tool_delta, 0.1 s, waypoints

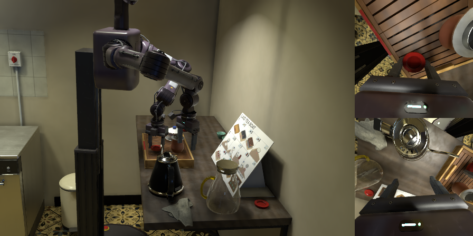R 73 589 1435, 0 100 0, -60 0 80, 85. L -71 707 1659, 0 100 0, 92 0 -38, 58. Base. Camera 1640, 2 31 95, 100 -6 0

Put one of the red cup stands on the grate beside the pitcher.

R500500500500501499500 L501499500500499500492 B500501500
